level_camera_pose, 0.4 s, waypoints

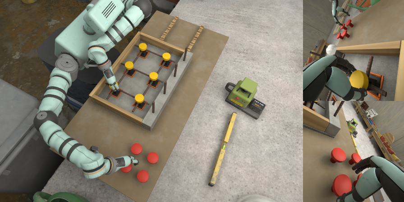R -110 943 196, 0 100 0, 96 0 28, 68, tips 13 -1 105, 18 80 106, 3 80 106. L -192 934 589, 8 99 13, -52 -7 85, 39, tips 13 -12 104, 18 -64 105, 3 -63 105. Base. Camera 1217, 0 88 47, 100 0 0
R473736299500600500596500528068t500500500i500500500m500500500 L452734397508599513448493585039t500500500i500500500m500500500 B500500500

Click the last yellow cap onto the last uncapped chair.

Rm500501500 L452734397510599511448496585025t501485498i499509499m501506499
